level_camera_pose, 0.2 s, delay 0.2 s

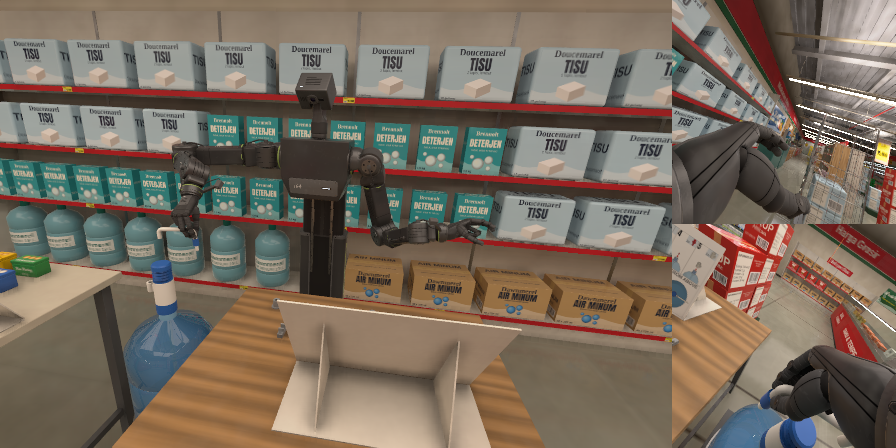R -412 332 884, 17 98 -5, -17 -2 -98, 4, tips 13 30 104, 20 48 106, 5 45 105, -8 35 47, -18 35 43. L 478 302 910, 72 17 -67, -65 48 -59, 60, tips 13 -3 105, 20 -76 105, 6 -76 106, -8 -34 55, -17 -32 50. Base. Camera 574, 1 30 95, 100 -5 0
R397583471517598495483498402004t500500500i500500500m500500500r500500500l500500500 L620575477572517433435548441060t500500500i500500500m500500500r500500500l500500500 B500500500

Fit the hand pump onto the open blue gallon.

R369586470513599494481497402000t501510497i499493497m500497499r499501500 Lm500501500l500499500
